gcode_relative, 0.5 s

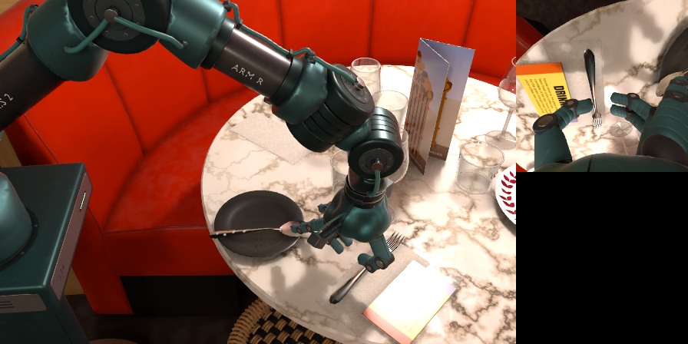R 662 -86 53, -3 4 -100, -64 77 5, 25, tips 0 -23 129, 35 100 131, 12 20 131, -12 20 131, -35 100 131. Camera 513 -622 737, 0 74 -67, 100 -4 -5

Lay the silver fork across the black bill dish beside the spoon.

G91 G1 X10.8 Y-5.7 Z-0.4 A-0.4 B-0.2 C1.9 S24.8
